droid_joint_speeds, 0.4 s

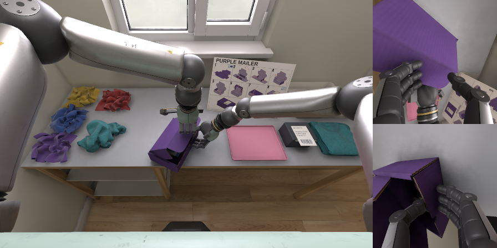R joints 87 32 -125 90 -21 14 -87, 545 -41 817, 3 59 -81, -50 -69 -52, 15, tips 0 -18 144, 23 13 147, 0 15 146, -23 13 147. L joints 107 7 -113 101 -68 -5 4, 542 -6 965, 30 1 -95, 95 2 30, 50, tips 0 35 145, 23 -33 147, 0 -33 147, -23 -33 147. Torso joints 761. Base. Head 0 52. Camera 130 -1 1480, 61 0 -79, 0 -100 0

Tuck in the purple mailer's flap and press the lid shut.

[0.00, 0.00, 0.00, 0.00, 0.00, 0.00, 0.00, 1.00, 0.000, 0.030, -0.013, 0.000, -0.017, -0.007, 0.000, -0.015, -0.005, 0.000, -0.017, -0.007, 0.00, 0.00, 0.00, 0.00, 0.00, 0.00, 0.00, 0.60, 0.000, 0.000, 0.000, 0.000, 0.000, 0.000, 0.000, 0.000, 0.000, 0.000, 0.000, 0.000, 0.000, 0.000, 0.000, 0.000, 0.00, 0.00]
